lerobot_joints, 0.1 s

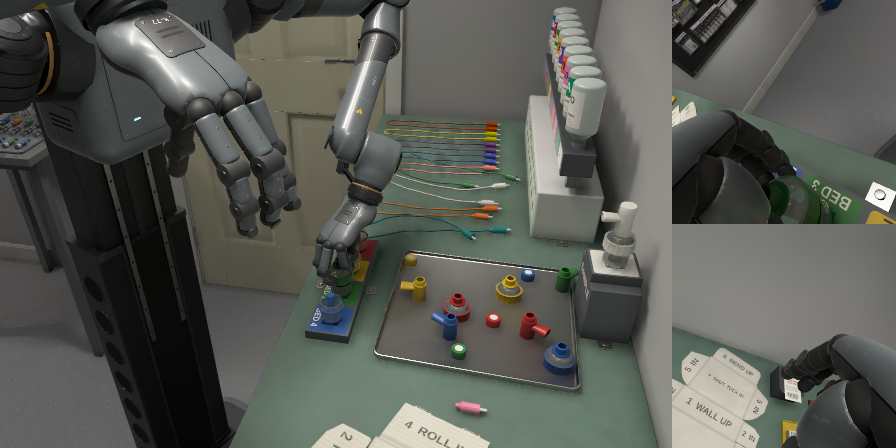R joints 60 98 -34 132 85 -77 56, 516 -254 507, 0 0 -100, 100 0 0, 96, tips 17 -13 122, 29 106 123, 6 107 125, -18 107 121. L joints 35 83 -85 135 73 -26 -43, 299 160 72, 4 0 -100, 9 100 0, 40, tips 17 -18 124, 26 -74 125, 6 -75 124, -14 -43 56. Torso joints 828. Base. Camera 851 -529 729, -53 66 -53, 79 61 -4
{"right_j1.pos": 60.3, "right_j2.pos": 97.8, "right_j3.pos": -34.0, "right_j4.pos": 131.7, "right_j5.pos": 85.2, "right_j6.pos": -77.4, "right_j7.pos": 55.8, "right_grip.pos": 100, "right_thumb_x.pos": 16.8, "right_thumb_y.pos": -12.7, "right_thumb_z.pos": 121.9, "right_index_x.pos": 29.1, "right_index_y.pos": 105.9, "right_index_z.pos": 123.5, "right_middle_x.pos": 5.6, "right_middle_y.pos": 107.0, "right_middle_z.pos": 124.6, "right_ring_x.pos": -18.0, "right_ring_y.pos": 106.8, "right_ring_z.pos": 121.1, "left_j1.pos": 34.7, "left_j2.pos": 82.7, "left_j3.pos": -85.1, "left_j4.pos": 134.9, "left_j5.pos": 72.6, "left_j6.pos": -25.8, "left_j7.pos": -43.5, "left_grip.pos": 41, "left_thumb_x.pos": 16.8, "left_thumb_y.pos": -18.5, "left_thumb_z.pos": 123.5, "left_index_x.pos": 26.0, "left_index_y.pos": -74.2, "left_index_z.pos": 124.8, "left_middle_x.pos": 5.6, "left_middle_y.pos": -75.1, "left_middle_z.pos": 124.4, "left_ring_x.pos": -13.6, "left_ring_y.pos": -43.1, "left_ring_z.pos": 56.1, "t1.pos": 827.5, "forward.pos": 0.0, "left.pos": 0.0, "turn_left.pos": 0.0}

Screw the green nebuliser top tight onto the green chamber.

{"right_j1.pos": 60.5, "right_j2.pos": 97.3, "right_j3.pos": -34.2, "right_j4.pos": 131.5, "right_j5.pos": 85.1, "right_j6.pos": -77.7, "right_j7.pos": 55.8, "right_grip.pos": 100, "right_thumb_x.pos": 16.8, "right_thumb_y.pos": -12.7, "right_thumb_z.pos": 121.9, "right_index_x.pos": 29.1, "right_index_y.pos": 105.9, "right_index_z.pos": 123.5, "right_middle_x.pos": 5.6, "right_middle_y.pos": 107.0, "right_middle_z.pos": 124.6, "right_ring_x.pos": -18.0, "right_ring_y.pos": 106.8, "right_ring_z.pos": 121.1, "left_j1.pos": 43.7, "left_j2.pos": 77.2, "left_j3.pos": -86.1, "left_j4.pos": 129.4, "left_j5.pos": 94.5, "left_j6.pos": -39.7, "left_j7.pos": -73.1, "left_grip.pos": 26, "left_thumb_x.pos": 18.8, "left_thumb_y.pos": -42.0, "left_thumb_z.pos": 118.3, "left_index_x.pos": 25.1, "left_index_y.pos": -62.1, "left_index_z.pos": 121.9, "left_middle_x.pos": 5.6, "left_middle_y.pos": -63.3, "left_middle_z.pos": 121.3, "left_ring_x.pos": -13.4, "left_ring_y.pos": -42.7, "left_ring_z.pos": 56.5, "t1.pos": 827.3, "forward.pos": 0.0, "left.pos": 0.0, "turn_left.pos": 0.0}
